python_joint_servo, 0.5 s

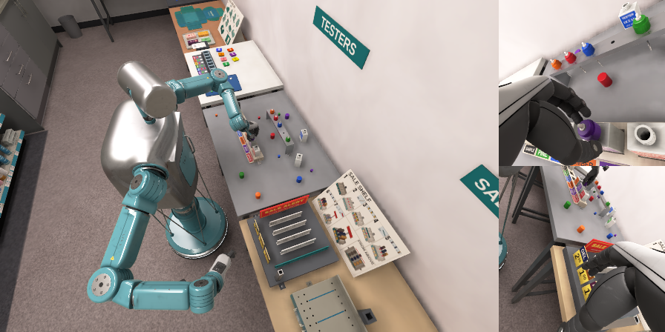R joints 124 116 -113 108 113 -81 -67, 280 -484 188, 0 0 -100, 50 86 0, 96, tips 15 -12 123, 21 106 124, 4 106 125. L joints 83 41 -100 115 45 -102 129, 458 232 101, 0 0 -100, -61 -79 0, 35, tips 15 -22 124, 24 -72 125, 7 -72 125. Torso joints 341. Base. Camera 380 -660 1114, 3 56 -83, 100 -9 -2
right.servo_j([2.169, 2.020, -1.981, 1.878, 1.973, -1.409, -1.167])
right.gripper.move(0.096)
right.move_thumb(0.015, -0.012, 0.123)
right.move_index(0.021, 0.106, 0.124)
right.move_middle(0.004, 0.106, 0.125)
left.servo_j([1.450, 0.712, -1.742, 2.016, 0.781, -1.785, 2.256])
left.gripper.move(0.035)
left.move_thumb(0.015, -0.022, 0.124)
left.move_index(0.024, -0.072, 0.125)
left.move_middle(0.007, -0.072, 0.125)
torso.move(0.341)
base.move(0.000, 0.000, 0.000)

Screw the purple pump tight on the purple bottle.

left.servo_j([1.454, 0.724, -1.752, 2.027, 0.763, -1.760, 2.222])
left.gripper.move(0.023)
left.move_thumb(0.015, -0.028, 0.124)
left.move_index(0.024, -0.065, 0.125)
left.move_middle(0.007, -0.064, 0.125)
